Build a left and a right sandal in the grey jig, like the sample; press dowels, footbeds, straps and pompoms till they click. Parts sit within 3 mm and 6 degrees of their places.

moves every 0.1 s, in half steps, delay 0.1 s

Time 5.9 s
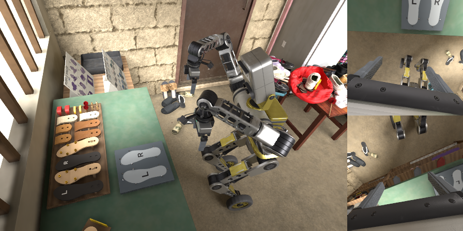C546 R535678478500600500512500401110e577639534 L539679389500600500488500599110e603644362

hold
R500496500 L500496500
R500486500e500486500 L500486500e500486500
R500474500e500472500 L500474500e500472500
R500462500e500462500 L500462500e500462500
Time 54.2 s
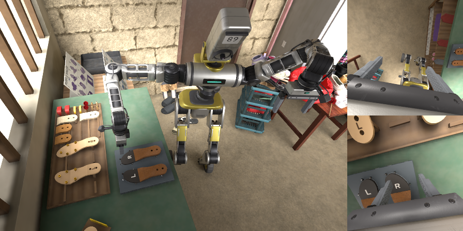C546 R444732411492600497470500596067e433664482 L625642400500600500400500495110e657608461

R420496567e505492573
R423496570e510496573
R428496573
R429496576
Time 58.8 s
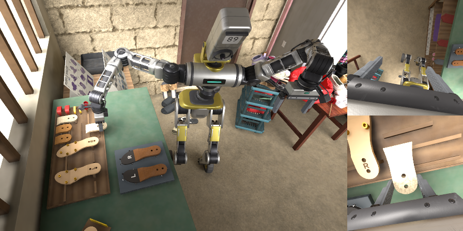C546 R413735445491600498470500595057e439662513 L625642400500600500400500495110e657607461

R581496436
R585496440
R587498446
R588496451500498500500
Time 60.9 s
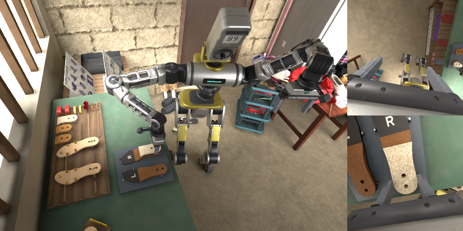C546 R490739415492600497469500595057e438668458 L625642400500600500400500495110e658607461

R502516501
R500512500
R498506499
R500502500
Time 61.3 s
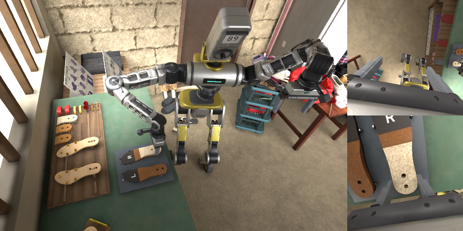C546 R491742415492600497467501594057e438669458 L625642400500600500400500495110e658607461

hold
R500502500
R500502500500500500510
hold
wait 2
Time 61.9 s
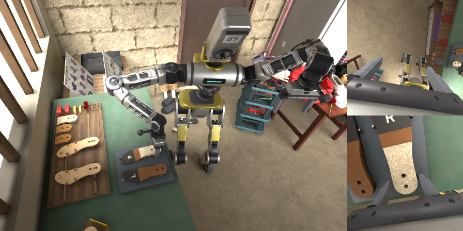C546 R491742415492600497467500594067e438669458 L625642400500600500400500495110e658607461

R500498500
R500486500
R496472498
R481464497
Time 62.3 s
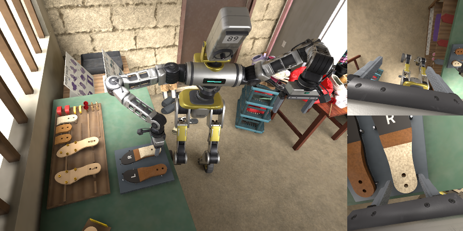C546 R491740415492600496467501594067e438669458 L625642400500600500400500495110e658607461

R459464497501500503500
R430472495500500504500
R408482495499500506500
R397488499497500505500
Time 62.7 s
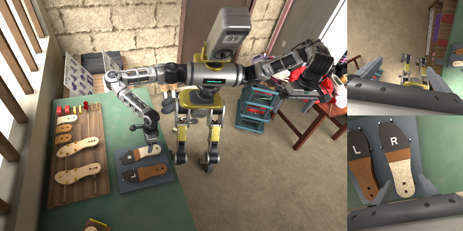C546 R479733414490599496467500594067e436666465 L625642400500600500400500495110e658607461

R394492501497502505500
R394496504499502506500
R395498507499500506500
R395500511497500505500
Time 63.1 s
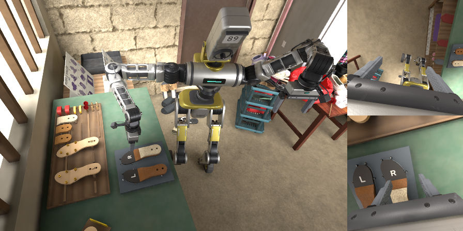C546 R455731414486599495468500595067e433664480 L625642400500600500400500495110e658607461

R395500516496500507500e499500549
R397498521498502508500e502502544
R399498525499502506500e502500539
R399498529499500506500e503496538
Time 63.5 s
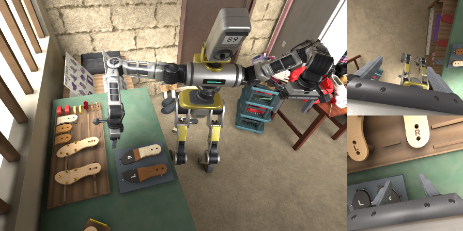C546 R432731418481598494468500595067e433664491 L625642400500600500400500495110e657608461

R399498533498500508500e504498536
R403500540498502508500e506500537
R405498543497502505500
R407498549497500505500
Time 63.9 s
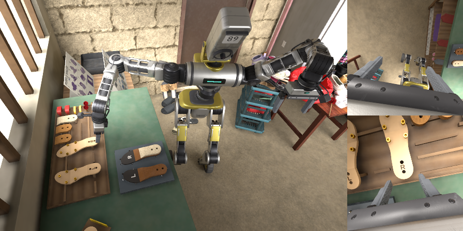C546 R410731426477597492469500595067e435663499 L625642400500600500400500495110e657607461

R410498552498500508500
R412498556498500508500
R415498560499500506500e507504526
R417500565499502506500e508508524
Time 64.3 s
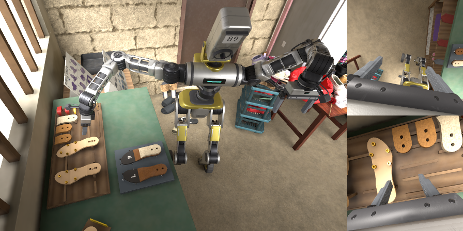C546 R390730438472596491469500595067e436662505 L625642400500600500400500495110e657607461

R420500567497502505500e507506522
R425498571499500506500e507504522
R428498573498500508500
R432504575
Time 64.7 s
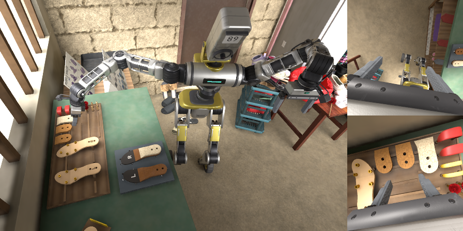C546 R372730453468594490469500595067e438664510 L625642400500600500400500495110e657607461

R437512573499502506500
R456518554
R474520534
R488514514499500502500
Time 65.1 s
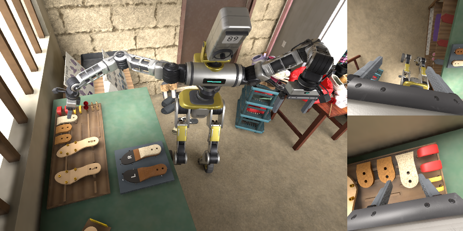C546 R360733467465593489470500596067e438665512 L625642400500600500400500495110e657607461

hold
hold
hold
R500514500502500501495
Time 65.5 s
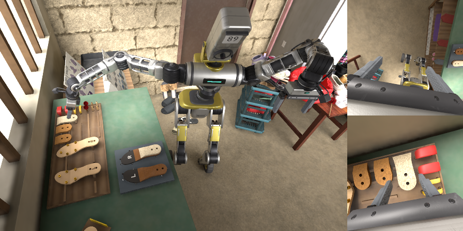C546 R359734468464593489470500596067e438666512 L625642400500600500400500495110e657607461

R500530500e500516496
R501540498
R500544500
R500536500
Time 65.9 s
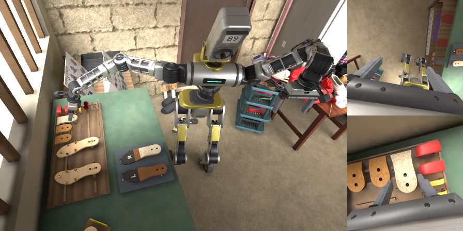C546 R359741468464593489470499595062e438669510 L625642400500600500400500495110e658607461

R500524500
R499512502
hold
R501500498
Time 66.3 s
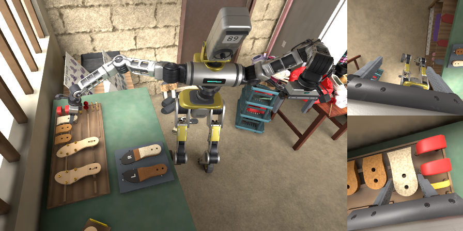C546 R359746468464593489470499596062e437670509 L625642400500600500400500495110e658607461

hold
hold
hold
hold
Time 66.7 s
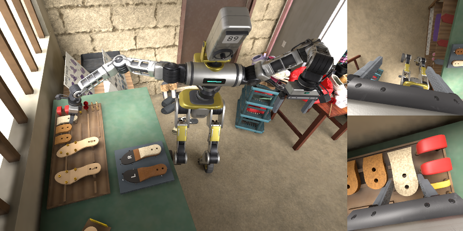C546 R359746468464593489470499596062e437670509 L625642400500600500400500495110e658607461

hold
R500500500500500500490
hold
hold
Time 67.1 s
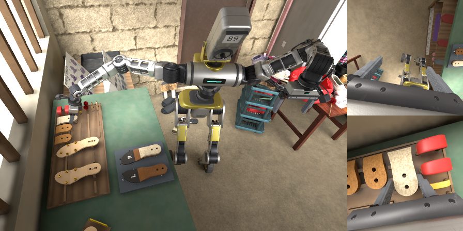C546 R359746468464593489470499595057e437670509 L625642400500600500400500495110e658607461

hold
R500494500
R500482500500500500493
R500466500500500500504
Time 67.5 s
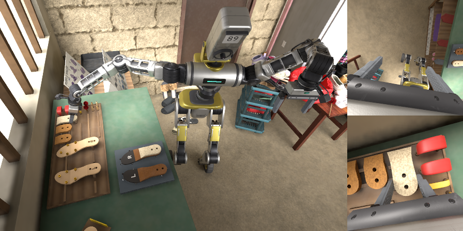C546 R359745468464593489470499595057e437670509 L625642400500600500400500495110e658607461

R502452496
R514452482
R530462455
R547476432e497490496
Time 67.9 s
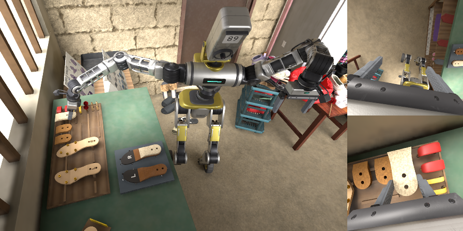C546 R362735465464593489470499596057e438666511 L625642400500600500400500495110e658607461

R557486419e496494491
R561492417e494494486
R566498417e493494478
R571500420e491498475
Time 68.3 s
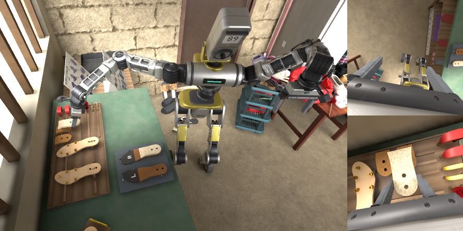C546 R375732447464593489470499596057e437664509 L625642400500600500400500495110e657607461

R573500421
R574500423
R576502427
R579502430
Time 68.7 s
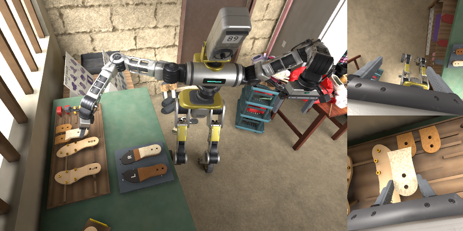C546 R391732430464593489470499595057e435663502 L625642400500600500400500495110e657607461

R582502432
R585502436
R586500439
R588500442
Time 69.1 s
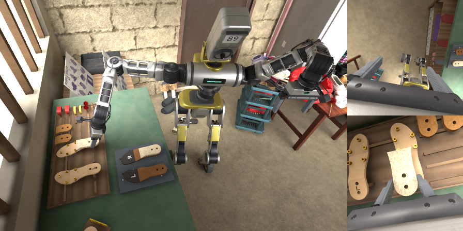C546 R410733415464593490470499596057e434663492 L625642400500600500400500495110e658607461

R589500445
R592502449
R595502452
R597500456
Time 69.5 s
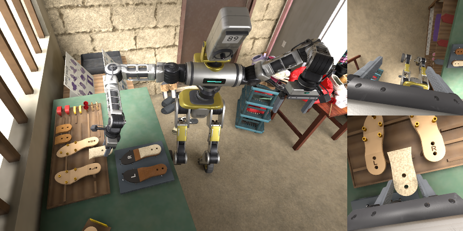C546 R430733403464593490470499596057e433665479 L625642400500600500400500495110e658607461

R598500458
R598502463e515502427
R601502467e521498425
R602500469
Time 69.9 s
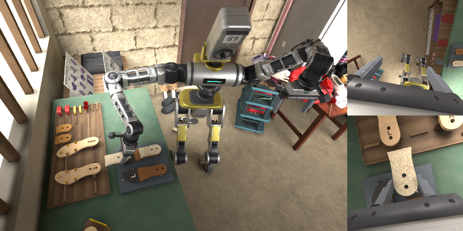C546 R452733395464593489470499596057e436666464 L625642400500600500400500495110e658607461

R602500472
R603500475
R605502480
R603506484
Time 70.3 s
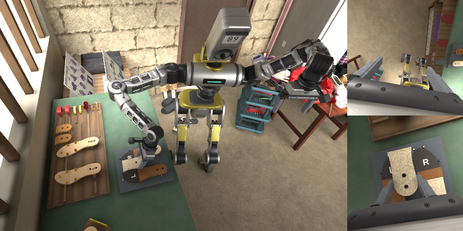C546 R476733389464593489470499596057e444667446 L625642400500600500400500495110e657607461

R601510487
R587514489
R560520493e537510463
R533520497e522504480
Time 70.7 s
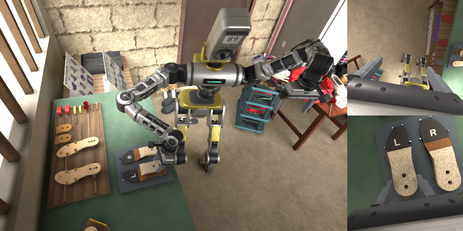C546 R496736386464593489470499595057e456670432 L625642400500600500400500495110e657607461

R513512500
hold
hold
R498506499500498500500
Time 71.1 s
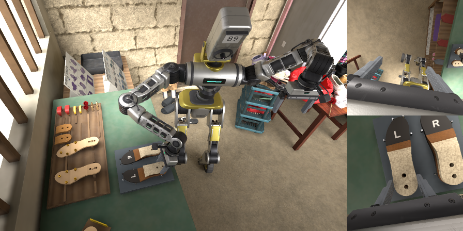C546 R499738386464593489470499596057e459671429 L625642400500600500400500495110e658607461

R500514500500496500500
R500516500
R500514500
hold
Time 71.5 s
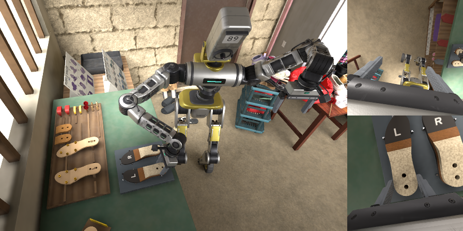C546 R499741386464593489469499595057e459672429 L625642400500600500400500495110e658607461

hold
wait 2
R500502500500500500510
hold
hold
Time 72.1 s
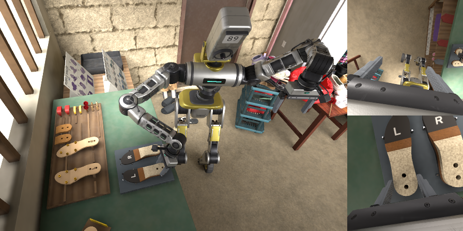C546 R499741386464593489469499595067e459672429 L625642400500600500400500495110e658607461

hold
R500492500
R500478500
R489468499
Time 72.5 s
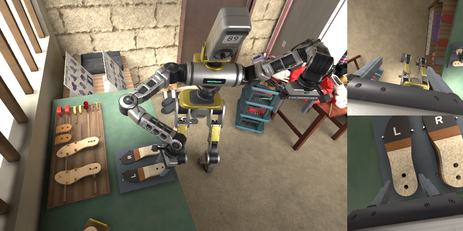C546 R499741386464593489469499595067e459672429 L625642400500600500400500495110e658607461

R470464500
R446470504499500502500
R419478505
R401488508501500503500
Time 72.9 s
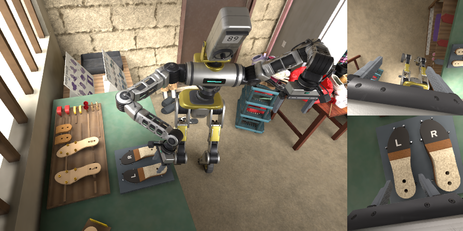C546 R493734386464592488469500595067e454669433 L625642400500600500400500495110e658607461

R395496511
R396500514499500502500
R397502516498500504500
R398502519
